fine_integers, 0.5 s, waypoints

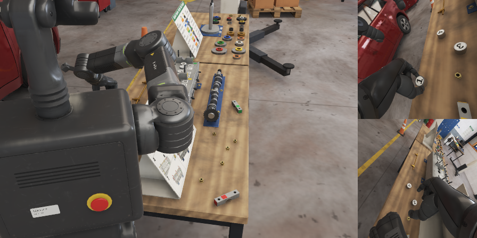R 617 -65 197, 0 1 -100, 84 -54 0, 40, tips 15 9 124, 15 85 125, 6 43 74, -10 41 66, -21 39 60. L 555 -19 48, 1 0 -100, -97 -24 -1, 16, tips 15 -24 124, 15 -65 125, 6 -44 66, -10 -40 59, -21 -40 53. Base. Camera -574 -122 860, 82 -17 -55, -21 -98 -1
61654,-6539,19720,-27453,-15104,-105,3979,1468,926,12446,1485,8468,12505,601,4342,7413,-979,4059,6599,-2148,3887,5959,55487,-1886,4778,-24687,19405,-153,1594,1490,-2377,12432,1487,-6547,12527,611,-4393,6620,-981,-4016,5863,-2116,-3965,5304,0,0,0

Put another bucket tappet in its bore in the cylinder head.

62149,-14343,10284,-29645,-10244,-77,4010,1481,896,12447,1488,8486,12506,580,4323,7395,-981,4065,6611,-2129,3885,5962,55543,6783,10231,-21472,22955,-102,102,1607,-4184,11920,1756,-4791,11954,617,-4494,6268,-975,-4200,5608,-2148,-4144,5104,-14,-6,-1
